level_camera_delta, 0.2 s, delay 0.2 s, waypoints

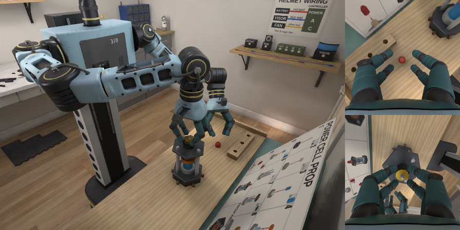R 45 372 438, 0 100 0, -88 0 47, 19, tips 19 -18 131, 19 18 131, -19 17 131, -19 -17 131. L 176 476 585, 5 82 -57, -100 0 -8, 38, tips 19 27 131, 19 -27 131, -19 -27 131, -19 27 131. Base. Camera 553, -1 56 83, 100 1 0

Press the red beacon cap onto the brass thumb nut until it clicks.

R500501500500476500493t500505500i500494500m500495500r500505500 L500500500500500500499t500500500i500500500m500500500r500499500 B501499500
